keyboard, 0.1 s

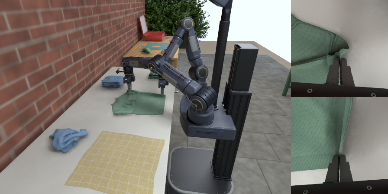R 108 628 1265, 0 100 0, 18 0 98, 2. L -139 617 1332, 0 100 0, 31 0 95, 3. Base. Camera 1457, -1 46 89, 100 3 0

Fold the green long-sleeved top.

R> r4 s2 x1 L> a1 r5 s5 q1 x2
